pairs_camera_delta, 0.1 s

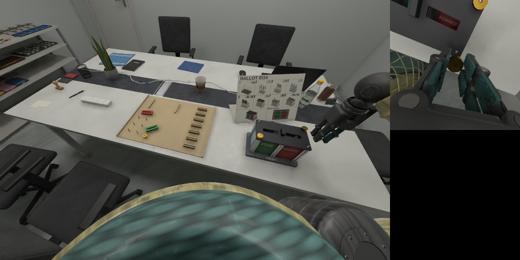R 528 23 588, 0 63 78, 99 12 -10, 25. Base. Head -15 51. Camera 717, 0 -63 -78

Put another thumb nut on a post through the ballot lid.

position x=+3 y=+7 z=+7 rotation rx=+0.0 ry=+0.2 rz=-0.1 grip=-24 | head pan=+0.1 tilt=+0.0
